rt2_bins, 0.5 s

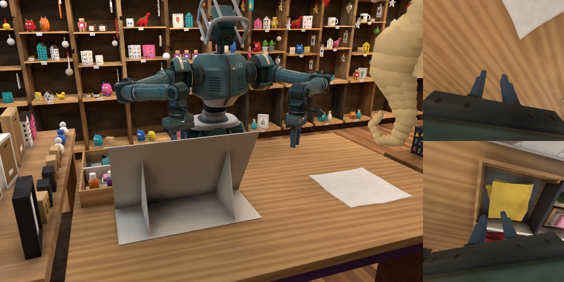R 490 -323 127, -1 -1 -100, 41 -91 0, 30. L 518 144 101, 0 -1 -100, 63 -78 0, 31. Base. Camera 1633 -565 560, -90 29 -33, 31 95 -1

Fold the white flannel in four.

0 128 128 128 128 128 128 185 128 128 128 128 128 128 184 128 138 128
